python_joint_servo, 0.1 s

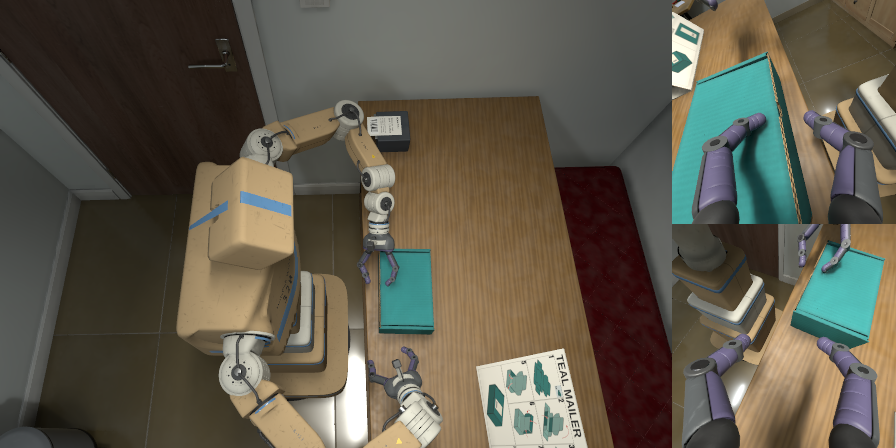R joints 96 52 -99 95 -64 43 120, 359 -211 149, -25 66 -71, 93 36 1, 79, tips 0 -48 146, 0 47 147. L joints 66 40 -85 109 -36 4 130, 344 22 77, -1 -82 -58, -95 19 -25, 44, tips 0 31 145, 0 -29 146. Torso joints 455. Base. Camera 256 -403 1501, -2 39 -92, 100 0 -3
right.servo_j([1.683, 0.909, -1.720, 1.651, -1.110, 0.752, 2.095])
right.gripper.move(0.079)
right.move_thumb(0.000, -0.048, 0.146)
right.move_index(0.000, 0.047, 0.147)
left.servo_j([1.151, 0.698, -1.488, 1.908, -0.625, 0.071, 2.271])
left.gripper.move(0.044)
left.move_thumb(0.000, 0.031, 0.145)
left.move_index(0.000, -0.029, 0.146)
torso.move(0.455)
base.move(0.000, 0.000, 0.000)

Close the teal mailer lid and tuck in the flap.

right.servo_j([1.684, 0.909, -1.720, 1.650, -1.110, 0.753, 2.094])
left.servo_j([1.147, 0.695, -1.490, 1.904, -0.624, 0.069, 2.266])
left.gripper.move(0.041)
left.move_thumb(0.000, 0.032, 0.145)
left.move_index(0.000, -0.026, 0.145)
